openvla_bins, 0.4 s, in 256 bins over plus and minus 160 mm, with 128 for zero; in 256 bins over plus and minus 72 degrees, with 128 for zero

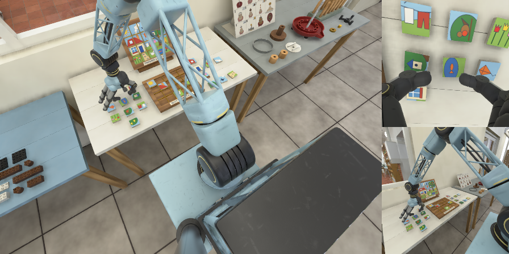R -384 -178 948, -4 49 87, -80 51 -32, 47, tips 0 -36 158, 30 124 157, 0 34 161, -30 125 157. Camera 803, 0 -46 -89

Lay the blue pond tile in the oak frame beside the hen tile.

118 137 127 128 127 127 80 128 128 128 128 128 128 128 128 128 128 128 128
